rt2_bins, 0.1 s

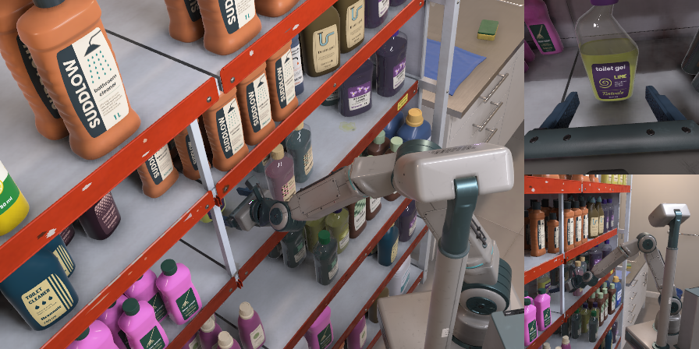R 381 562 1185, 65 65 -39, 71 -71 1, 96. Camera -696 440 2370, 70 1 -71, -10 -99 -12

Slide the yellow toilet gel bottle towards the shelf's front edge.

0 128 129 128 128 128 128 33
